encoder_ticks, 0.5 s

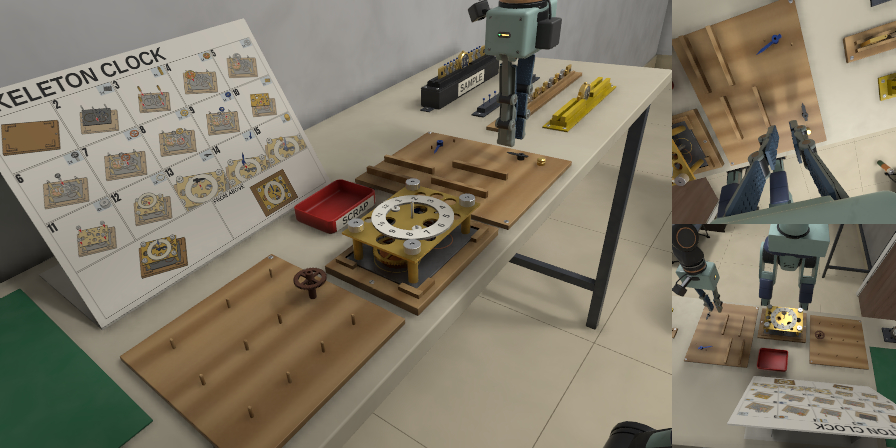R joints 30 34 -5 104 4 42 -35, 437 -270 71, 0 0 -100, -3 -100 0, 22. Torso joints 342. Base. Camera 130 451 396, 60 -60 -53, -75 -65 -11
2386,2436,1991,3232,2096,2528,1650,22,342,0,0,2048

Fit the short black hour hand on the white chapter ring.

2438,2504,1993,3178,2100,2509,1601,22,342,0,0,2048
